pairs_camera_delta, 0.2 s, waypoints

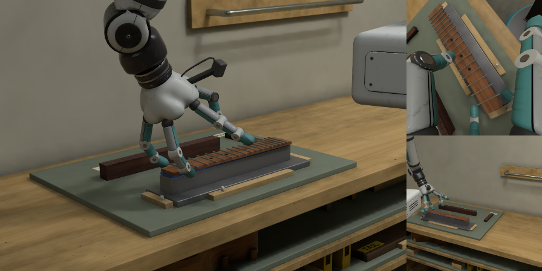R -14 17 1178, 41 74 53, -65 65 -39, 110, tips 0 -63 147, 109 -35 133, 37 51 147, -37 51 147, -111 -35 131. Base. Camera 415, -2 -97 -26

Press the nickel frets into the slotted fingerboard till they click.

position x=+0 y=-7 z=-2 grip=-1 thumb thumb_x=+0 thumb_y=+1 thumb_z=+0 index index_x=+4 index_y=-1 index_z=-4 middle middle_x=+0 middle_y=-1 middle_z=+0 ring ring_x=+0 ring_y=-1 ring_z=+0 little little_x=-3 little_y=-1 little_z=-3 | base forward=+0 left=+0 turn_left=+0.0
